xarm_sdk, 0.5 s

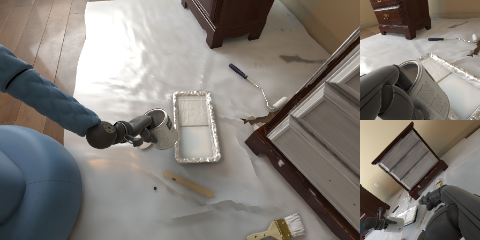R 432 -79 370, -55 81 -20, 84 53 -13, 96, tips 17 -13 122, 29 106 123, 6 107 125, -18 107 121. L 342 509 175, 41 13 -91, 35 -93 3, 0, tips 17 -33 123, 24 -48 124, 6 -47 123, -13 -51 121. Camera 552 329 761, -26 43 -87, 83 56 3
right.set_servo_cartesian([432.3, -78.8, 370.3, -146.8, -76.2, 89.8])
right.set_gripper_position(850)
right.move_thumb(16.8, -12.7, 121.9)
right.move_index(29.1, 105.9, 123.5)
right.move_middle(5.6, 107.0, 124.6)
right.move_ring(-18.0, 106.8, 121.1)
left.set_servo_cartesian([341.5, 508.6, 174.8, 178.4, -25.1, 21.5])
left.set_gripper_position(0)
left.move_thumb(16.9, -32.8, 122.9)
left.move_index(23.6, -48.4, 124.3)
left.move_middle(5.6, -47.4, 122.8)
left.move_ring(-12.9, -50.8, 121.2)

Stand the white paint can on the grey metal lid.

right.set_servo_cartesian([432.4, -79.0, 370.2, -146.1, -76.2, 89.2])
left.set_servo_cartesian([245.2, 471.9, 152.9, 187.7, -6.0, 1.4])
left.move_thumb(19.8, -61.3, 111.0)
left.move_index(21.6, -26.7, 112.4)
left.move_middle(5.6, -45.9, 122.1)
left.move_ring(-12.9, -45.1, 118.3)
